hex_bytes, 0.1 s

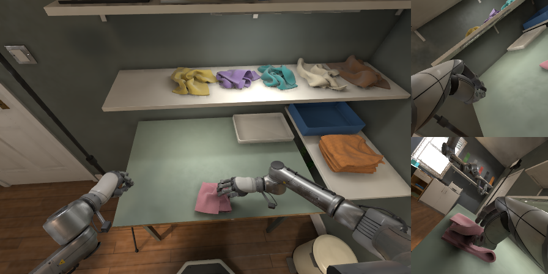R 84 775 320, -67 75 0, -75 -67 1, 33, tips 15 26 134, 25 75 135, 6 75 135, -11 76 131. L -297 640 303, 12 91 41, -25 42 -87, 0, tips 18 -46 133, 25 -55 136, 6 -53 134, -12 -55 131. Base. Camera 1623, 0 76 65, 100 0 0

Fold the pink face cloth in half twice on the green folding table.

8007DC7DC800800800AFF800800800800800800800800800800800800800800800800800800FF0800800800800800800800800800800800800800800800
